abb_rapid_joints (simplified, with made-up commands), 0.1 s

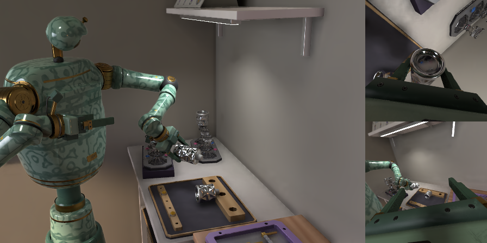R joints 9 55 16 124 -75 67 -66, 393 -239 459, 39 92 -8, 92 -38 12, 110. L joints 78 47 -111 126 80 -130 119, 395 296 153, 43 53 -73, 10 78 62, 71. Torso joints 446. Base. Camera 1095 -1107 784, -42 86 -30, 90 43 -3
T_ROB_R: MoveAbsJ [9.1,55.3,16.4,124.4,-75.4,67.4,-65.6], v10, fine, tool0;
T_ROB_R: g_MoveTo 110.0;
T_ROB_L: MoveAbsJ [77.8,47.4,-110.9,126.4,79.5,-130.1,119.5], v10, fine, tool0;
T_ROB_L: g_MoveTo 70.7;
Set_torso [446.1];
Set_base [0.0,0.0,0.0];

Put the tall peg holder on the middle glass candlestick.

T_ROB_R: MoveAbsJ [9.0,55.3,16.5,124.4,-75.5,67.4,-65.5], v10, fine, tool0;
T_ROB_L: MoveAbsJ [82.4,53.4,-110.3,130.4,83.6,-131.5,108.1], v300, fine, tool0;
T_ROB_L: g_MoveTo 60.8;
Set_base [-0.1,0.0,0.0];
